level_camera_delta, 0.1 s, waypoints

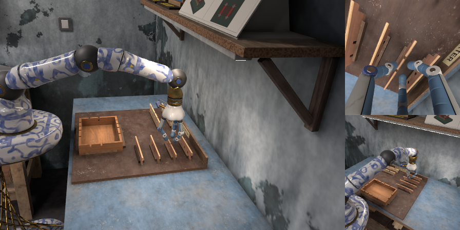R 29 595 1076, -3 100 -1, 96 3 26, 26, tips 0 -21 147, 18 10 146, -18 11 147. Base. Camera 666, 2 42 91, 100 -6 0

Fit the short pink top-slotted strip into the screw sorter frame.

R499519499501499500490t500505500i496498500m504497500 B500500500
